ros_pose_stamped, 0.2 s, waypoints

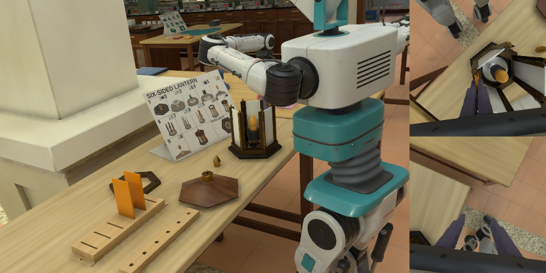R 330 -360 972, 0 0 -100, -85 -53 0, 62. L 410 -83 984, 0 -1 -100, 32 95 -1, 3. Base. Camera -614 1001 1502, 74 -55 -38, -63 -77 -11
right_pose: {position: {x: 0.3305, y: -0.3596, z: 0.9725}, orientation: {x: 0.875, y: -0.485, z: -0.001, w: 0.002}}
right_gripper: {position: 0.0616}
left_pose: {position: {x: 0.4101, y: -0.0827, z: 0.9839}, orientation: {x: 0.163, y: 0.987, z: -0.003, w: 0.000}}
left_gripper: {position: 0.0030}
base: {forward: 0.0000, left: 0.0000, turn_left: 0.000}

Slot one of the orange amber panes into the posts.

right_pose: {position: {x: 0.3303, y: -0.3596, z: 0.9726}, orientation: {x: 0.875, y: -0.485, z: -0.001, w: 0.002}}
left_pose: {position: {x: 0.4092, y: -0.0832, z: 0.9769}, orientation: {x: 0.162, y: 0.987, z: -0.003, w: -0.001}}
left_gripper: {position: 0.0000}
base: {forward: 0.0002, left: 0.0000, turn_left: 0.000}
